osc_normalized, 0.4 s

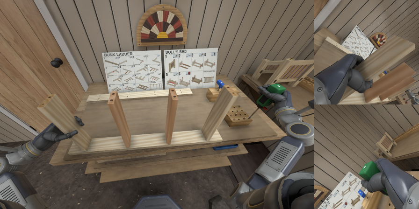R 519 -540 1067, 92 38 -1, 38 -92 10, 0, tips 17 34 124, 21 48 115, 5 38 112, -10 44 114, -27 58 107. L 395 299 1007, 10 -100 0, -99 -10 -6, 35, tips 16 -23 122, 21 -76 124, 4 -69 124, -12 -74 121, -28 -90 109. Base. Head -4 45. Camera 113 -5 1395, 71 -5 -71, -7 -100 0

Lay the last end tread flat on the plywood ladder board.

[0.000, 0.000, 0.000, 0.000, 0.000, 0.000, 1.00, 0.000, 0.000, 0.000, 0.000, 0.000, 0.000, 0.000, 0.000, 0.000, 0.000, 0.000, 0.000, 0.000, 0.000, 0.000, -0.002, -0.002, 0.000, 0.001, 0.000, 0.033, 0.59, 0.000, 0.000, 0.000, 0.000, 0.000, 0.000, -0.001, -0.008, 0.005, 0.000, 0.000, 0.000, 0.001, -0.008, -0.001, 0.000, 0.000, 0.000, 0.000, 0.000]
